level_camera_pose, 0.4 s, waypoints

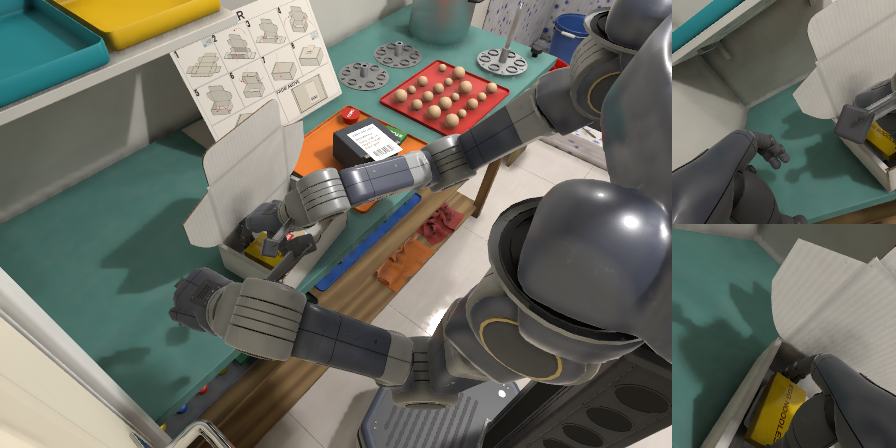R -114 675 500, 0 100 0, -85 0 53, 90, tips 16 -5 125, 23 98 126, 7 100 125, -10 42 57, -22 42 51. L -156 572 317, -4 98 20, 84 14 -52, 62, tips 15 -8 124, 24 -85 125, 7 -85 125, -10 -41 66, -21 -39 59. Base. Camera 1544, 1 76 65, 100 -2 0
R471669375500600500415500553090t500500500i500500500m500500500r500500500l500500500 L461643329496598520584514448062t500500500i500500500m500500500r500500500l500500500 B500500500

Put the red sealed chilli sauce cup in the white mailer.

R472662376500600500415500552093t499498500i500502500m500501500r500498506l501497508
